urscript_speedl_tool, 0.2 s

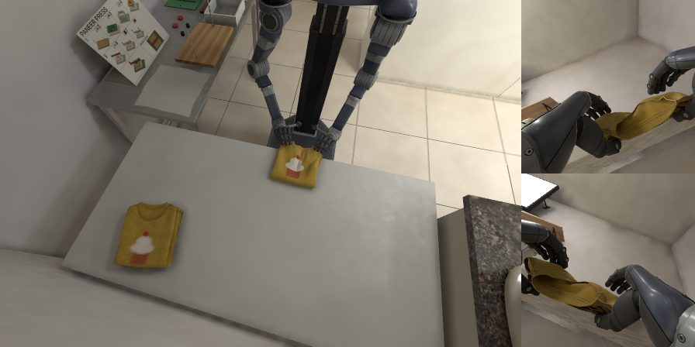R 104 940 605, 10 7 -99, -2 -100 -7, 55, tips 15 11 125, 21 82 126, 4 81 126, -13 81 122, -28 82 109. L 227 941 574, -57 7 -82, 2 100 7, 54, tips 15 -13 124, 21 -81 125, 4 -82 125, -13 -81 122, -27 -83 109. Base. Camera 943, -2 90 44, 100 3 0

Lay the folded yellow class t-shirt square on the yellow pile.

speedl(in_tool([0.003, 0.007, -0.006, 0.00, 0.00, 0.00]), a=5) # right
rq_move(131) # right
set_thumb([0.000, 0.012, 0.000]) # right
set_index([0.000, -0.016, 0.000]) # right
set_middle([0.000, -0.014, 0.000]) # right
set_ring([0.000, -0.013, 0.000]) # right
set_little([0.000, -0.016, 0.000]) # right
speedl(in_tool([0.002, -0.005, -0.006, 0.00, 0.00, 0.00]), a=5) # left
rq_move(133) # left
set_thumb([0.000, -0.012, 0.000]) # left
set_index([0.000, 0.016, 0.000]) # left
set_middle([0.000, 0.016, 0.000]) # left
set_ring([0.000, 0.014, 0.000]) # left
set_little([0.000, 0.008, 0.000]) # left
set_base([0.000, 0.000, 0.00])
